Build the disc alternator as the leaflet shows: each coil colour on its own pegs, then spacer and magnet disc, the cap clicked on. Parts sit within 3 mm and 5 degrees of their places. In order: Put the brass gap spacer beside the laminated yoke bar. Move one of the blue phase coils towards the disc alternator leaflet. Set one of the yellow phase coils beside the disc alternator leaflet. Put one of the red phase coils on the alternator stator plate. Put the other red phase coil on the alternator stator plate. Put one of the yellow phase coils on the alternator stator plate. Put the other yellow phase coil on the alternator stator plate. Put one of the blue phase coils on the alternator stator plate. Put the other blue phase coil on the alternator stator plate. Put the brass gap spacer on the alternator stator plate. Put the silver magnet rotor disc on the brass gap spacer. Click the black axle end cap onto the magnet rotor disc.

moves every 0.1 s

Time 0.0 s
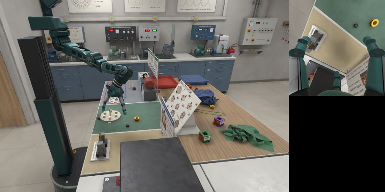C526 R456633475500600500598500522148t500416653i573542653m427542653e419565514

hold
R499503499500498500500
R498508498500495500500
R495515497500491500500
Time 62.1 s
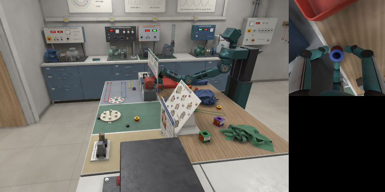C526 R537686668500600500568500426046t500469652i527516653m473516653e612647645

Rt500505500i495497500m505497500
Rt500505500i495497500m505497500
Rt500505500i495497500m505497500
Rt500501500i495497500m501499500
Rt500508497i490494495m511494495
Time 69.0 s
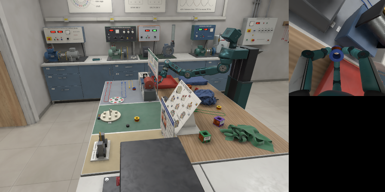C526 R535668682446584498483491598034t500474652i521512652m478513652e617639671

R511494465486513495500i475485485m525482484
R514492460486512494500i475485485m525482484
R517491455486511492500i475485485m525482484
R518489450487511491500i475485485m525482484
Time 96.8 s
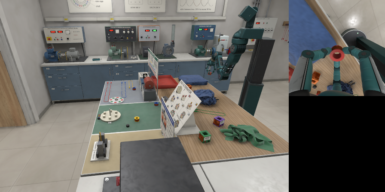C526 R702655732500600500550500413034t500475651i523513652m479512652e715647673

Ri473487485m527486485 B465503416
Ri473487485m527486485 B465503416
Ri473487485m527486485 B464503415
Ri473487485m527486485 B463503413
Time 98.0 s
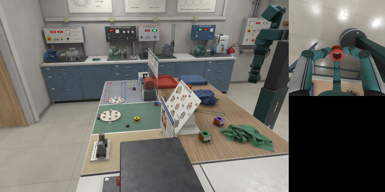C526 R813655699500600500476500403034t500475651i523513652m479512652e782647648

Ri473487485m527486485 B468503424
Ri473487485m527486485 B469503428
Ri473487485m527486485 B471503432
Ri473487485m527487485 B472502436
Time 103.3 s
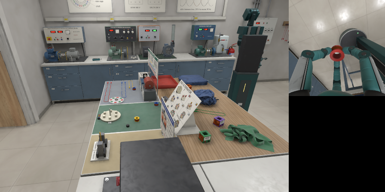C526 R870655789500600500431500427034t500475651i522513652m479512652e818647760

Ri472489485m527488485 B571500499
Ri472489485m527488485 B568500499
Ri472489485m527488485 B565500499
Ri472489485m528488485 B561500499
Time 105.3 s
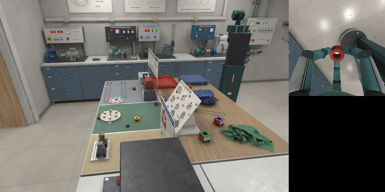C526 R875655862500600500431500428034t500475651i522513652m479512652e822647833

Ri472489485m528488484
Ri472489485m528488484
Ri472489485m528488484
Ri472489485m528488485
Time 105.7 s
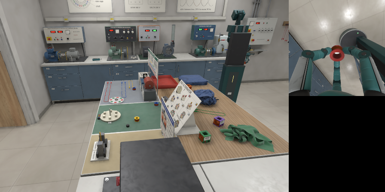C526 R875655862500600500431500428034t500475651i522513652m479512652e822647833

Ri472489485m528488485
Ri472489485m528488484
Ri472489485m528488484 B501500501
Ri472490485m528488484 B504500506
Ri472490485m528488484 B507500512
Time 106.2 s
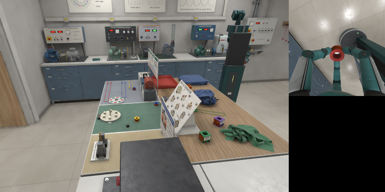C526 R875655862500600500431500427034t500475651i522513652m479512652e822647834

Ri471490485m528488484 B512500519
Ri471490485m528488484 B516500526
R499500502i471490485m528488484 B520501533
Ri471490485m528488484 B524501539
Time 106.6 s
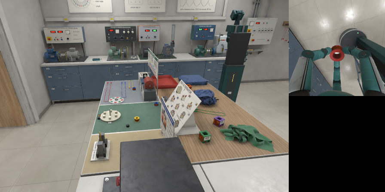C526 R871655875500600500436500423034t500475651i522513652m479512652e820647842

Ri471490485m528488484 B528501543
Ri471490485m528488484 B531501548
Ri471490485m528488484 B534502555
Ri471490485m528488484 B538502560
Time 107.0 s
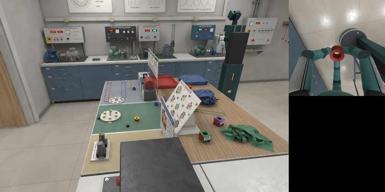C526 R860655898500600500448500415034t500475651i522513652m479512652e814647859

Ri471490485m528488484 B541502563
R499500501i471490485m528488484 B544503568
Ri471490485m528488484 B546503574
Ri471490485m528488484 B548504576
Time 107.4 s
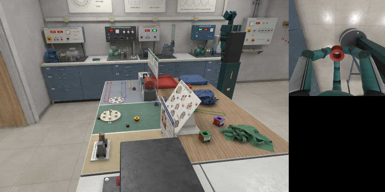C526 R839655928500600500465500406034t500475651i522513652m479512652e802647880

R499499500i471490485m528488484 B551504579
Ri471490485m528488484 B553504582
Ri471490485m528488484 B554504582
Ri471490485m528488484 B555505586
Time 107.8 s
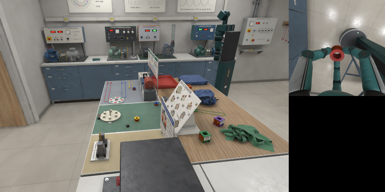C526 R807655957500600500488500401034t500475651i522513652m479512652e782647903

Ri471490485m528488484 B556505588
Ri471490485m528488484 B557505588
Ri471490485m528488484 B557505587
Ri471490485m528488484 B557505587
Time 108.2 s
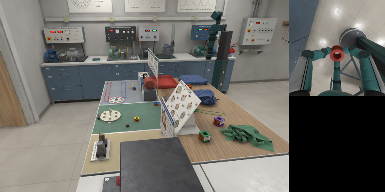C526 R764655980500600500514500401034t500475651i522513652m479512652e754647921

R499499499i471490485m528488484 B557505587
Ri471490485m529488484 B556505586
Ri471490485m529488484 B555505586
Ri471490485m529488484 B553505583
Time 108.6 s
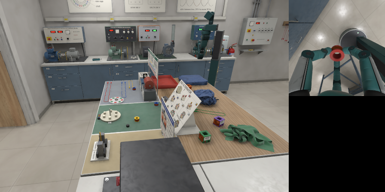C526 R718655991500600500539500408034t500475651i522513652m479512652e724647931

Ri471490485m529488484 B552505580
Ri471490485m529488484 B550504576
Ri471490485m529488484 B548504572
Ri471490485m529488484 B545504570
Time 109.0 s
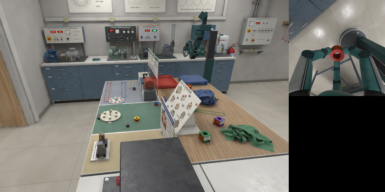C526 R675655991500600500559500419034t500475651i522513652m479512652e694647934

Ri471490485m529488484 B543504567
Ri471490485m529488484 B541503561
R501500499i471490485m529488484 B537503555
Ri471490485m529488484 B534503551
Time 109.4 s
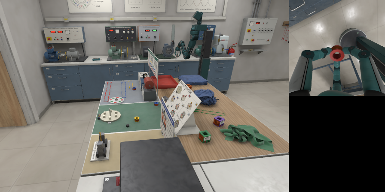C526 R641655983501600500573500432034t500475651i522513652m479512652e670647931

Ri471490485m529488484 B530502546
Ri471490485m529488484 B527502538
Ri471490485m529488484 B523502532
R501499501i471490485m529488484 B519501526
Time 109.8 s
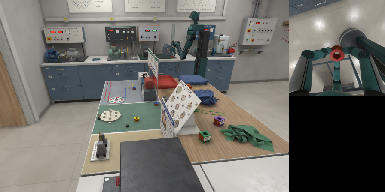C526 R619655974500600500581500442034t500475651i522513652m479512652e655647926

Rt500518491i471490485m529488484 B515501520
R502499501i471490485m529488484 B511501516
Ri471490485m529488484 B507501510
Ri471490485m529488484 B503501505
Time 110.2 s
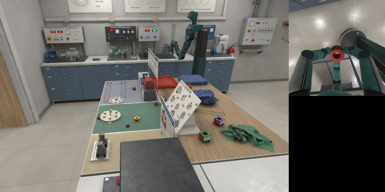C526 R610655970500600500584500446034t500475651i522513652m479512652e648647924

Ri471490485m529488484
Ri471490485m529488484
Ri471490485m529488484
Ri471490485m529488484
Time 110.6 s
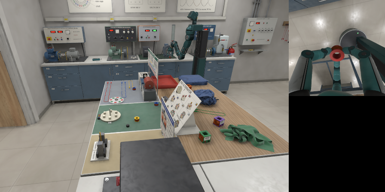C526 R610655970500600500584500446034t500475651i522513652m479512652e648647924

Rt500518492i471490485m529488484
Ri471490485m529488484
Ri471490485m529488484
Ri471490485m529488484
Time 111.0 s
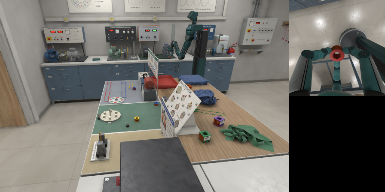C526 R610655970500600500584500446034t500475651i522513652m479512652e648647924

Ri471490485m529488484
Ri471490485m529488484
Ri471490485m529488484 B501500500
Ri471490485m529488484 B503500500
Ri471490485m529488484 B507500499
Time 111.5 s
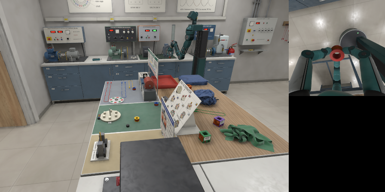C526 R609655970500600500584500446034t500475651i522513652m479512652e648647924

Ri471490485m529488484 B511500499
Ri471490485m529488484 B515500497
Ri471490485m529488484 B518500496
Ri471490485m529488484 B522500495
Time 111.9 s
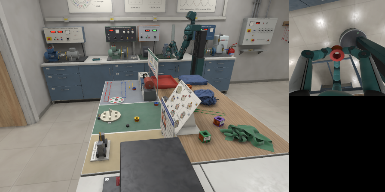C526 R602655968500600500585500447034t500475651i522513652m479512652e642647923

Ri471490485m529488484 B526500494
Ri471490485m529488484 B530499493
Ri471490485m529488484 B534499493
Ri471490485m529488484 B537499494
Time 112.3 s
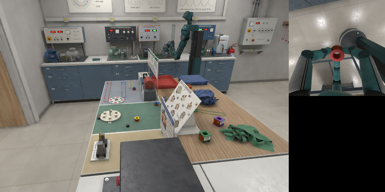C526 R589655966500600500585500447034t500475651i522513652m479512652e630647921

Ri471490485m529488484 B541499495
Ri471490484m529488483 B544499494
Ri471490484m529488483 B548499495
Ri471490485m529488484 B550498496
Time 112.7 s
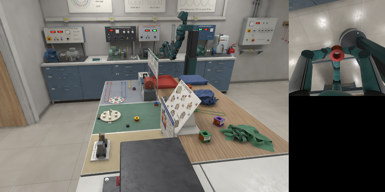C526 R571655964500600500584500446034t500475651i522513652m479512652e612647919

Ri471491485m529488484 B553498497
Ri471491485m529488484 B556498499
Ri471491485m529488484 B559499501
Ri471491485m529488484 B562499501
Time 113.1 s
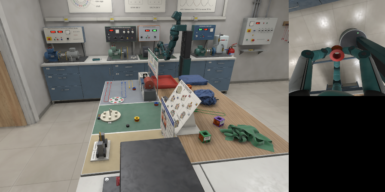C526 R548655962500600500584500446034t500475651i522513652m479512652e589647916

Ri471491485m529488484 B564499501
Ri471491485m529488484 B566499501
Ri471491485m529488484 B569499501
Ri471491485m529488484 B570499502
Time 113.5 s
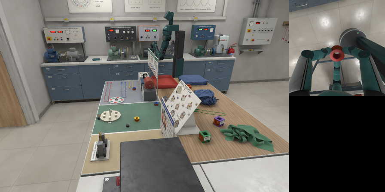C526 R521655959500600500584500445034t500475651i522513652m479512652e562647913

Ri471491485m529488484 B573499502
Ri471491485m529488484 B574499502
Ri471491485m529488484 B575499502
Ri471491485m529488484 B576500502
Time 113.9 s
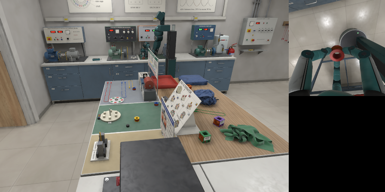C526 R490655955500600500584500445034t500475651i522513652m479512652e532647909

Rt500517492i471491485m529488484 B578500502
Ri471491485m529488484 B579500500
Ri471491485m529488484 B580500499
Ri471491485m529488484 B580500500
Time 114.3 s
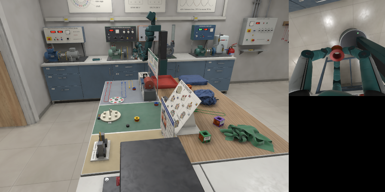C526 R457655951500600500584500446034t500475651i522513652m479512652e499647905

Ri471491485m529488484 B579500500
Ri471491485m529488484 B579500500
Ri471491485m529488484 B579500500
Ri471491485m529488484 B580500500
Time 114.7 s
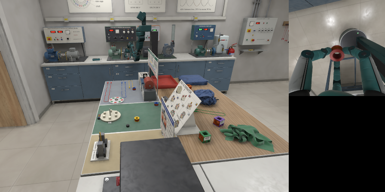C526 R424655947500600500584500446034t500475651i522513652m479512652e466647901

Ri471491485m529488484 B579500499
Ri471491485m529488484 B578499499
Ri471491485m529488484 B577500499
Ri471491485m529488484 B576500501
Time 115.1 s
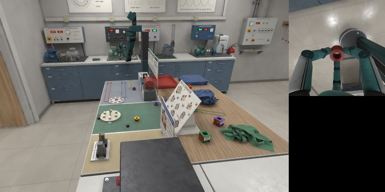C526 R392655943500600500584500445034t500475651i522513652m479512652e434647897

Ri471491485m529488484 B575500501
Ri470491485m529488484 B574500499
Ri470491485m529488484 B571500500
Ri470491485m529488484 B570500500
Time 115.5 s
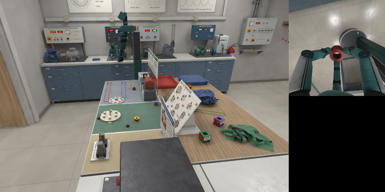C526 R362655940500600500584500445034t500475651i522513652m479512652e403647894

Ri470491485m529488484 B568500500
Ri470491485m529488484 B566500500
Ri470491485m529488484 B563500500
Ri470491485m529488484 B561500499
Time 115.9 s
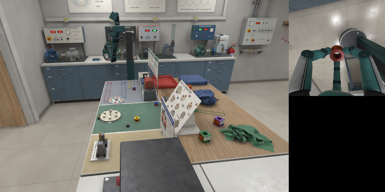C526 R335655936500600500584500445034t500475651i522513652m479512652e376647890

Ri470491485m529488484 B558500499
Ri470491485m529488484 B556500500
Ri470491485m529488484 B553500500
Ri470491485m529488484 B550500500
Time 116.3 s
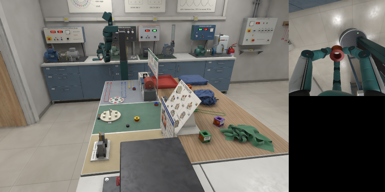C526 R312655934500600500584500445034t500475651i522513652m479512652e353647888

Ri470491485m529488484 B546500500
Ri470491485m529488484 B543500500
Ri470491485m529488484 B540500500
Ri470491485m529488484 B536500499
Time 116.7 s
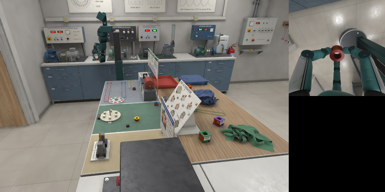C526 R295655932500600500584500445034t500475651i522513652m479512652e334647886

Ri470491485m529488484 B532500500
Ri470491485m529488484 B529500500
Ri470491485m529488484 B525500500
Ri470491485m529488484 B521500500
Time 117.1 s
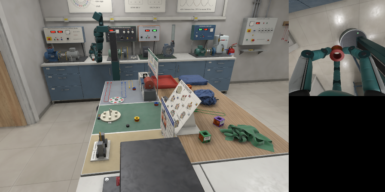C526 R283655930500600500584500445034t500475651i522513652m479512652e322647884

Ri470491485m529488484 B517500500
Ri470491485m529488484 B514500499
Ri470491485m529488484 B510500499
Ri470491485m529488484 B506500499
